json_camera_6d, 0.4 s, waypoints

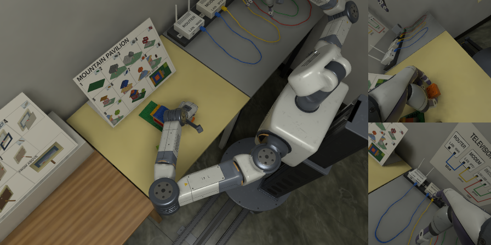R 333 -501 1290, 0 39 92, -83 -51 21, 96, tips 15 -12 123, 21 106 124, 4 106 125, -13 107 122, -28 104 102. L 29 -18 1340, 0 38 92, -51 80 -33, 23, tips 15 -20 124, 15 -74 125, 6 -43 74, -10 -40 66, -21 -39 60. Base. Camera 1252, 0 -39 -92
{"right": {"position": [0.333, -0.501, 1.290], "rotation": [-0.555, 0.767, -0.322, -0.832, -0.513, 0.211], "gripper": 0.096, "thumb": [0.015, -0.012, 0.123], "index": [0.021, 0.106, 0.124], "middle": [0.004, 0.106, 0.125], "ring": [-0.013, 0.107, 0.122], "little": [-0.028, 0.104, 0.102]}, "left": {"position": [0.029, -0.018, 1.340], "rotation": [0.863, 0.468, -0.192, -0.506, 0.796, -0.332], "gripper": 0.023, "thumb": [0.015, -0.020, 0.124], "index": [0.015, -0.074, 0.125], "middle": [0.006, -0.043, 0.074], "ring": [-0.010, -0.040, 0.066], "little": [-0.021, -0.039, 0.060]}, "base": [0.000, 0.000, 0.000]}

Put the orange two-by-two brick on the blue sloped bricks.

{"right": {"position": [0.333, -0.501, 1.290], "rotation": [-0.555, 0.767, -0.322, -0.832, -0.513, 0.211], "gripper": 0.096, "thumb": [0.015, -0.012, 0.123], "index": [0.021, 0.106, 0.124], "middle": [0.004, 0.106, 0.125], "ring": [-0.013, 0.107, 0.122], "little": [-0.028, 0.104, 0.102]}, "left": {"position": [0.029, -0.017, 1.342], "rotation": [0.863, 0.468, -0.191, -0.505, 0.796, -0.333], "gripper": 0.001, "thumb": [0.015, -0.029, 0.125], "index": [0.015, -0.065, 0.126], "middle": [0.006, -0.043, 0.075], "ring": [-0.010, -0.040, 0.066], "little": [-0.021, -0.039, 0.060]}, "base": [0.000, 0.000, 0.000]}
